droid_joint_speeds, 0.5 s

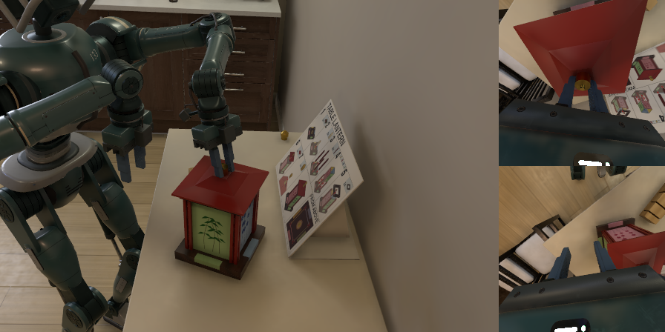R joints 105 41 -83 107 -73 102 -118, 410 -147 318, -1 1 -100, -13 99 2, 44. L joints 107 18 -101 86 -86 76 -128, 534 24 263, 26 -7 -96, 28 96 0, 25. Torso joints 415. Base. Camera 981 -742 895, -37 73 -57, 88 48 5

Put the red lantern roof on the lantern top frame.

[0.00, 0.00, 0.00, 0.00, 0.00, 0.00, 0.00, 0.60, -0.01, 0.00, 0.00, 0.00, 0.00, 0.00, 0.00, 0.62, 0.000, 0.000, 0.000, 0.000]
